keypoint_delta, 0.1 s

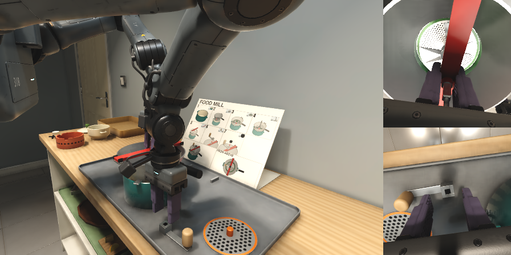R -55 318 443, 0 100 0, -73 0 69, 46. L -115 234 607, -8 99 -9, 70 0 -72, 22. Base. Camera 381, 1 24 97, 100 -2 0

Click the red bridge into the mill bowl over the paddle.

R500516500500500500500500500 L500499500508500492492500508 B500500500
